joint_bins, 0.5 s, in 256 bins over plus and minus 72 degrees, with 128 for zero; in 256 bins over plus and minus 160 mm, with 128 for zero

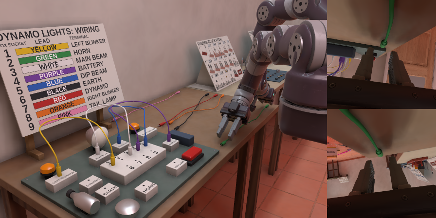R joints 27 59 30 90 63 -55 0, 361 -523 36, 1 -82 -57, 100 1 1, 32. L joints -55 95 -9 53 153 -91 -21, 354 -57 36, -2 83 -56, -100 -2 0, 32. Torso joints 803. Base. Camera -31 825 468, 56 -76 -34, -80 -60 0

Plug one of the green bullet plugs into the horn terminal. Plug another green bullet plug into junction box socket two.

128 133 128 124 128 128 129 86 128 133 128 122 128 127 128 85 128 128 128 128
